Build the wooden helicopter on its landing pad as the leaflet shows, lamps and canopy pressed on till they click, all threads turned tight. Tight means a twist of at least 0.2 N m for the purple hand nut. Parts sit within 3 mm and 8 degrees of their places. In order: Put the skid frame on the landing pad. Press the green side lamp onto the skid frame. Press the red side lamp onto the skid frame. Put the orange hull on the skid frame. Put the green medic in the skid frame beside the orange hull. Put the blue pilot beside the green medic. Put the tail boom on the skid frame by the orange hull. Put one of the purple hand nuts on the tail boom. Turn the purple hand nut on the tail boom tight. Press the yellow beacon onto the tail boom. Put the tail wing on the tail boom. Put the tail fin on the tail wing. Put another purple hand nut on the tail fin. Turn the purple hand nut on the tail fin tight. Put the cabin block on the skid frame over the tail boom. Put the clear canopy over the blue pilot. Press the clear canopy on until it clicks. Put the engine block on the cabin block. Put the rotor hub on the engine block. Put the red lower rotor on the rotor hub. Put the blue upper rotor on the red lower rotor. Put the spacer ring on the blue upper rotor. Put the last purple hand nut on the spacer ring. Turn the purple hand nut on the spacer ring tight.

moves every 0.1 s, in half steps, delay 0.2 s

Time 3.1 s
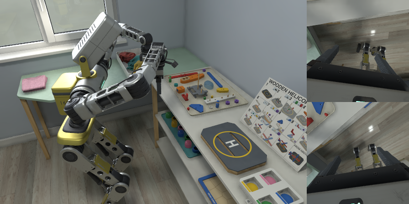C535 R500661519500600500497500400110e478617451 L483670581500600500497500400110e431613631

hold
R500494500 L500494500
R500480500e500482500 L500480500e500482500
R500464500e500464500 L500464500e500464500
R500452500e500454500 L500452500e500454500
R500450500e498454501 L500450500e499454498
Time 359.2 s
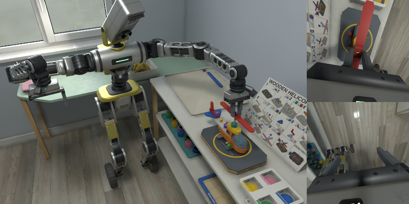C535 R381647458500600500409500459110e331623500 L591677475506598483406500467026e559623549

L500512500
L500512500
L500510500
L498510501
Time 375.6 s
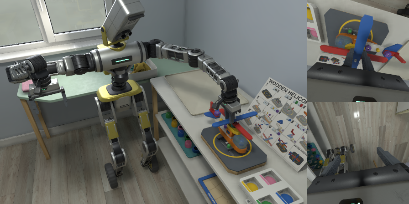C535 R381647458500600500409500459110e331623500 L584682472517598506467500594025e550628536

L499510498
L500512500
L500512500
L500512500
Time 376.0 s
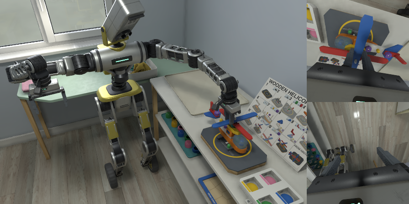C535 R381647458500600500409500459110e331623500 L584684471517598506467500594025e549628536

L500508500
L500506500
L500504500
L500504500
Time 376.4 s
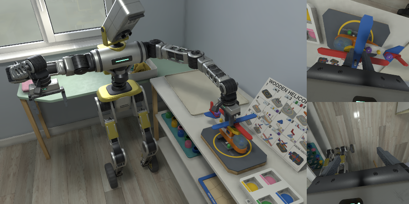C535 R381647458500600500409500459110e331623500 L584686472517598506467500594025e549629536

L500504500
hold
hold
L500502500
L500502500500500500512
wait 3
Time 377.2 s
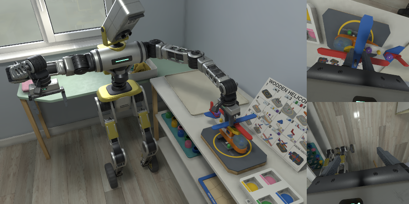C535 R381647458500600500409500459110e331623500 L584686472517598506466500594027e550630536

hold
hold
hold
hold
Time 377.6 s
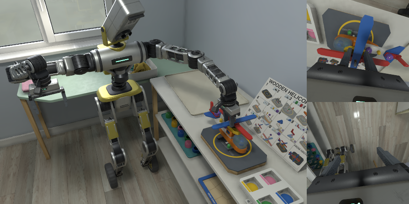C535 R381647458500600500409500459110e331623500 L584686472517598506467500594037e550630536

hold
L500482500
L500464504
L501454529500504500500
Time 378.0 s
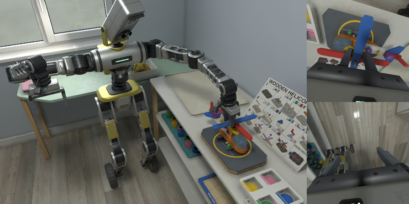C535 R381647458500600500409500459110e331623500 L584686472517598506466500594037e550630536

L501458560500508500507
L503474588500514500500e567476608
L500492605500518500500
L500502612501520502500
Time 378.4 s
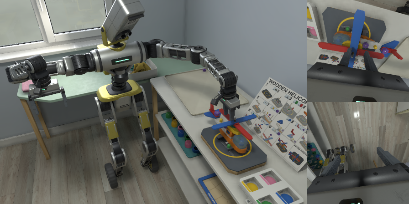C535 R381647458500600500409500459110e331623500 L584678477517598506469500595044e556625544

L500502612501520502500
L501504611500522500500
L501512611502522499500
L501528606502520499500
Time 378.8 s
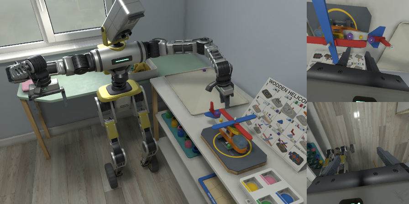C535 R381647458500600500409500459110e331623500 L584677500518598503483500599044e567624570

L501542602502520499500
L500554596501520502500
L501562591501520502500
L501566589500520500500
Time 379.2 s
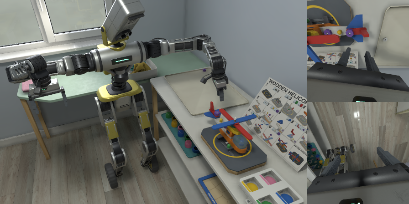C535 R381647458500600500409500459110e331623500 L584682523520598500498500600044e568629594

L501564589500520500500
L499564588502520499500
L500562585501520497500e459514576
L501554573499518498500e462512563
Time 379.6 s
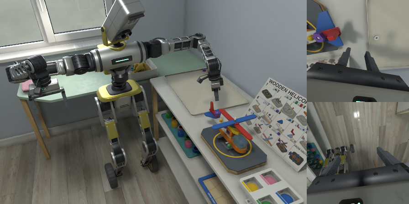C535 R381647458500600500409500459110e331623500 L584696542519598497513500599044e563633614

L501544560500514500500e468508549
L501530542500510500500
L501520529500506500500
L500510513
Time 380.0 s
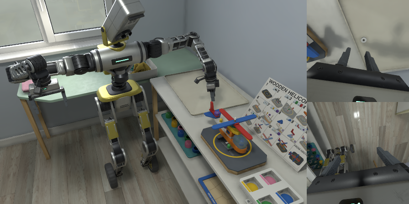C535 R381647458500600500409500459110e331622500 L584707558520598495526500596044e556635628

hold
hold
hold
hold
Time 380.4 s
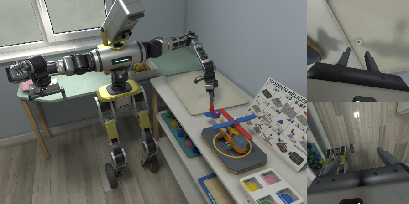C535 R381647458500600500409500459110e331623500 L584710561520598494529500596044e554635631

L502514499500500500493
L502532499
L503548501
L501556502
L500552500
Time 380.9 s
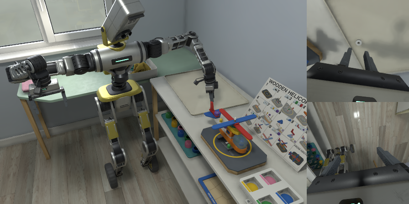C535 R381647458500600500409500459110e331623500 L584713561520598494529500596037e555635629

L500542500
L500530500
L498522501
L500510500
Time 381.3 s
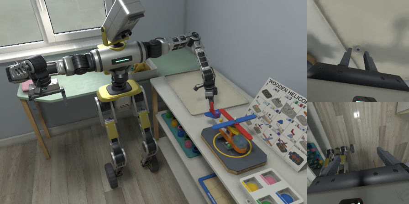C535 R381647458500600500409500459110e331623500 L585724561520598494529500596037e558634625

hold
L500500500
L500500500500500500463
hold
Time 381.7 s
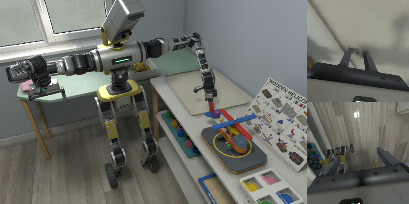C535 R381647458500600500409500459110e331623500 L585727561520598494529500596037e559634623

hold
hold
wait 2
L501482497
L500462491
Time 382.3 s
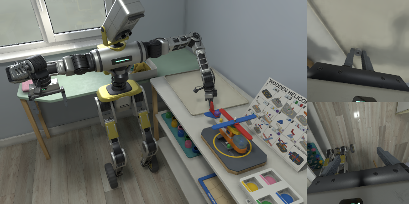C535 R381647458500600500409500459110e331623500 L585727561520598494529500596023e559634623

L503442470
L505430446500502500500
L505430424500504500500
L507434414500506500500
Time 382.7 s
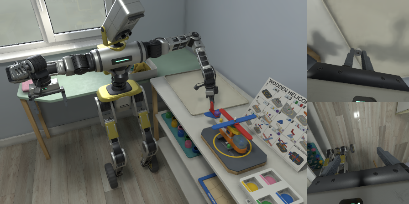C535 R381647458500600500409500459110e331623500 L585718557520598494529500596023e558634625

L508436409500506500500
L508436407500504500500
L508436407500504500500
Re502500499 L508434407500506500500e522478418
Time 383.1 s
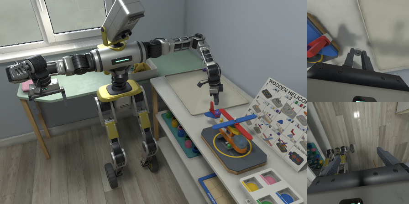C535 R381647458500600500409500459110e331623500 L586703539519598493533500594023e564634614

L507434410500506500500
L508434409499506498500
L507438410
L508438407500504500500
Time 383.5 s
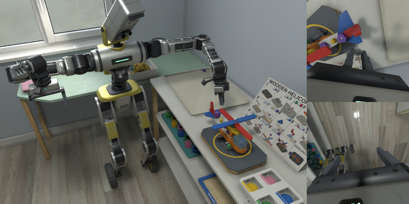C535 R381647458500600500409500459110e331623500 L588689519519598493536500593023e568630597

L508444403500506500500
L508454398499506498500e483472399
L507468396499506498500e475476394
L509480397
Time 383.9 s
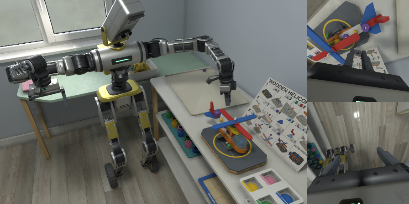C535 R381647458500600500409500459110e331623500 L589677499518598492540500592023e568625577

L508496409500504500500
L507506428
L505516455
L503522479
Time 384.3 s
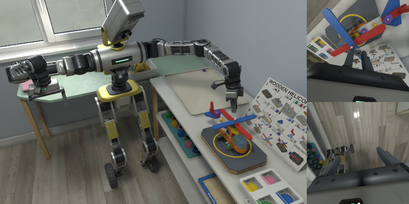C535 R381647458500600500409500459110e331623500 L591674479518598492543500590023e561622554

L504516494
hold
hold
hold
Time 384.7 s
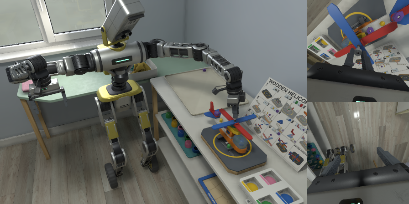C535 R381647458500600500409500459110e331623500 L591677474518598491543500590023e557624547

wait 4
L500502500
hold
L500504500
L500508500
L500512500
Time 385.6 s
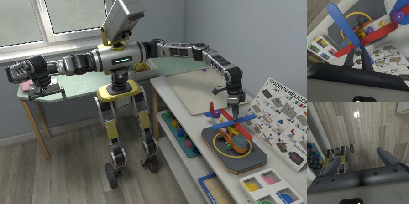C535 R381647458500600500409500459110e331623500 L591677474519598491543500590023e557624547

L500512500
L500512500
L500512500
L500512500
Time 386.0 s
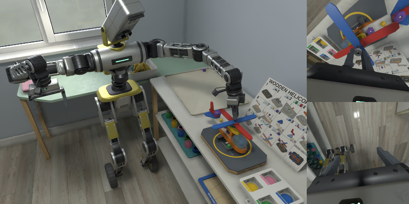C535 R381647458500600500409500459110e331623500 L591679474519598491543500590023e557625547

L500512500
L500512500
L500512500
L500512500
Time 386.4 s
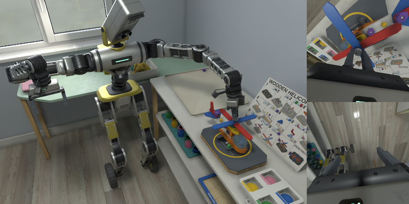C535 R381647458500600500409500459110e331623500 L591681474518598491543500590023e558626547

L500514500
L500502500
hold
hold
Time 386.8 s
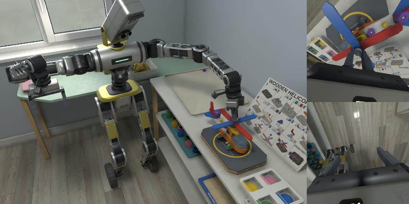C535 R381647459500600500409500459110e331623500 L591682474519598491543500590023e558627547

hold
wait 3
L503502501
L504502503
hold
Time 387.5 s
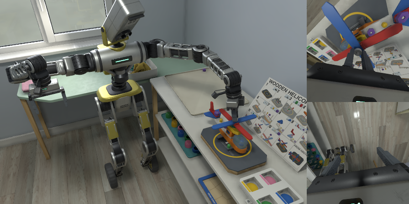C535 R381647458500600500409500459110e331623500 L591682474519598491543500590023e558627547

L499500503
L498500501
L497500499
hold
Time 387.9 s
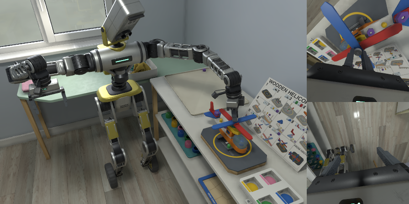C535 R381647458500600500409500459110e331623500 L591682474519598491543500590023e558627547

L498500496
hold
L501500497
L503500496
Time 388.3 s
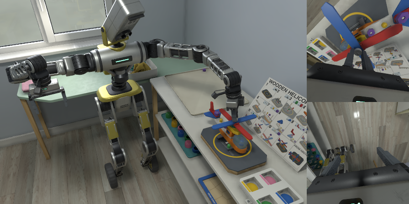C535 R381647458500600500409500459110e331623500 L591682474519598492543500590023e558627547

L504502498
L500502500
L501504502
L501506502
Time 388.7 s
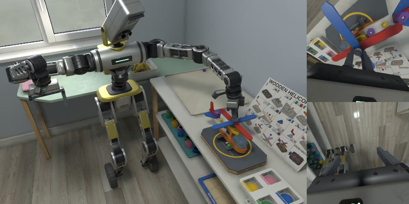C535 R381647458500600500409500459110e331623500 L591682474518598492543499590023e557627546

L501508502
L500508500
L500506500
L500506500
